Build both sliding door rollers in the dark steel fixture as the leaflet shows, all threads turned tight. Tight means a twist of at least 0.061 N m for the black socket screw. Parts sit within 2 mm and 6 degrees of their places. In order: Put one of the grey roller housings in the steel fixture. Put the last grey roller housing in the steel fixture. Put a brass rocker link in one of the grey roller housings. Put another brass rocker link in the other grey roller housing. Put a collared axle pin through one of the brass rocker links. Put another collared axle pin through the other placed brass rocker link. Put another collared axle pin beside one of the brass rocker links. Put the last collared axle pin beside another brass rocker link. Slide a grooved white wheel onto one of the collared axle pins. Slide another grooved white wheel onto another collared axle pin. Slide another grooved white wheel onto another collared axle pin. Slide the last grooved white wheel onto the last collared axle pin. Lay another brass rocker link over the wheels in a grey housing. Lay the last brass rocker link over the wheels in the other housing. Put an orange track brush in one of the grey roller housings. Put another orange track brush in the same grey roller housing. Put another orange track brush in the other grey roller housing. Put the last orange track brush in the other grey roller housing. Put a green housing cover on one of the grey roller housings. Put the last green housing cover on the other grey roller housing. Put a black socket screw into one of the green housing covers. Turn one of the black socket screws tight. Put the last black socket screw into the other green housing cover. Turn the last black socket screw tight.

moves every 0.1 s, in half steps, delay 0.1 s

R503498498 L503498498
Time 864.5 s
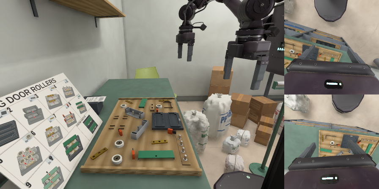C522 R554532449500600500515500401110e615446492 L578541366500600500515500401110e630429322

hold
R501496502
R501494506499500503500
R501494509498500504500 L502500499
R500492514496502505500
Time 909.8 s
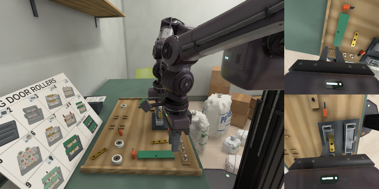C522 R518590405500600500600500493016e537492470 L521585344500600500491500600024e558487286

R503510501
R503520501
R501522502
R501518502
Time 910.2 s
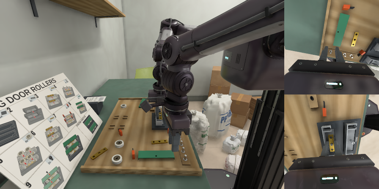C522 R518593405500600500600500493016e537493470 L521585344500600500491500600024e558487286

R503510501
hold
R502498503
hold
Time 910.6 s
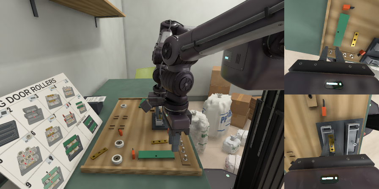C522 R518595405500600500600500493016e537495470 L521585344500600500491500600024e558487286

R501498502500500500510
R501498502500500500503
hold
hold
hold
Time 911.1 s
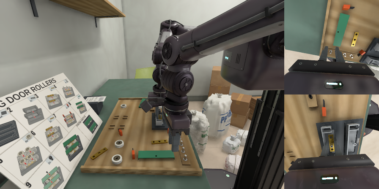C522 R518595405500600500600500493019e537495470 L521585344500600500491500600024e558487286

hold
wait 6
R503482501
R502464503500498500500 L500498504
R504454514500492500500 L497502518
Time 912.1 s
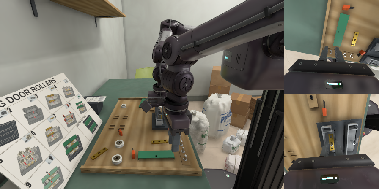C522 R518593405500600500600500494019e537494470 L521585344500600500491500600024e558487286

R506454532500484500527 L491506539
R505470565498466501500e523468552 L482510563
R507490595498448501500e533472576 L475514581
R508500608500442500500e538480580 L473514585
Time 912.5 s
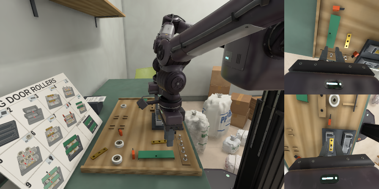C522 R518585416500600500599500514030e540487478 L518587354500600500491500600024e551486293

R508500608500440500500e543484577 L478514578
R509498605500440500500e548488574 L487518548
R511498604502440499500e552488569 L497520521
R511498604502440499500e554488561 L499512506
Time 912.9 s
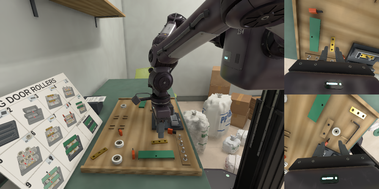C522 R519585440500600499582500557046e550483496 L513591368500600500491500600024e540487307

R509498602500442500500e557508566 L500502500
R509498602500442500500e560522566
R507500599501444502500
R505500577501456502500e545516538 L502500499
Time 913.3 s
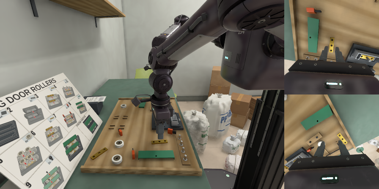C522 R521585463500600499550500587046e564484512 L513593368500600500491500600024e539488308

R506498551502470499500e527520525
R504498526502484499500
hold
hold
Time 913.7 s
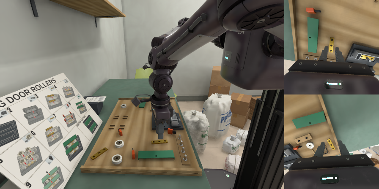C522 R522585473500600500532500595046e573488519 L513593368500600500491500600024e539488308

hold
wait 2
R502500496
L501498497
R502498496
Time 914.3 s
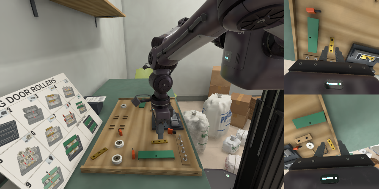C522 R522585473500600500532500595046e572488519 L513593368500600500491500600024e539488308

hold
hold
hold
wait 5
L503516498
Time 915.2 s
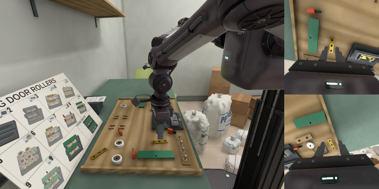C522 R522585472500600500532500595046e572488519 L513593368500600500491500600024e539488308

L503532498
L502534499
L500528500
L502516499
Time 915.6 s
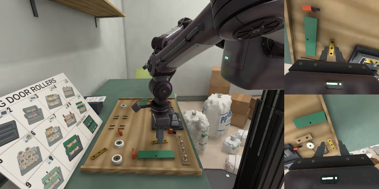C522 R522585472500600500532500595046e572488519 L513599368500600500491500600024e538491309

hold
hold
L502498499500500500476
L502498499
hold
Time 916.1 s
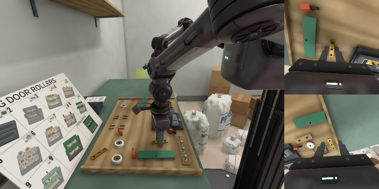C522 R522585472500600500532500595046e572488519 L513600368500600500491500600024e538492309

hold
hold
hold
hold
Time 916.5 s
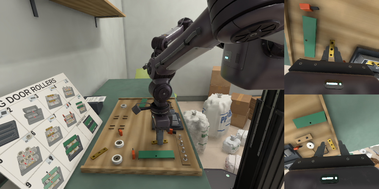C522 R522585472500600500532500595046e572488519 L513600368500600500491500600016e538492309

hold
L502482499e502484503
L503460501500498500500
L508438509500490500500
L517430520500476500500
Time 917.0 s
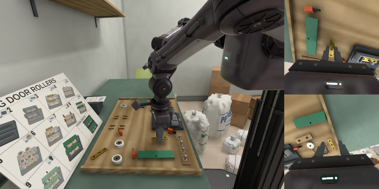C522 R522585472500600500532500595046e572488519 L513594368500600500489500599016e539489309

L528452537500456500500
L535482553499440498500
L539498558499434498500
L538500561500430500500e476512548
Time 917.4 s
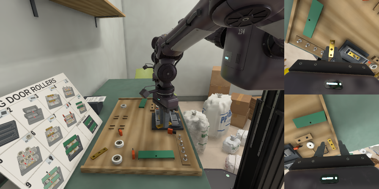C522 R522585472500600500532500595046e572488519 L519586378500600500454500589015e538487312

L540500560500430500500e478508551
L541498559500432500500e482502554
L541498559500432500500e485496559
L540498557501432502500e485502556
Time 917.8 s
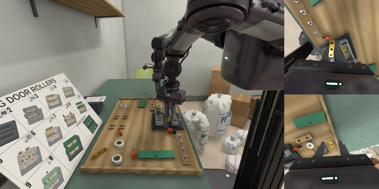C522 R522585472500600500532500595046e572488519 L528586392500600499415501553015e533488323

L538500554502436499500e488510552
L531502547502446499500e494496551
L520508528500464500500e497494537
L511512510500482500500e497504518
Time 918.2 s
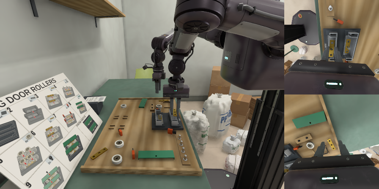C522 R522585473500600500532500595046e572488519 L535587403500600500401500511015e531488335

L506510501
hold
hold
hold
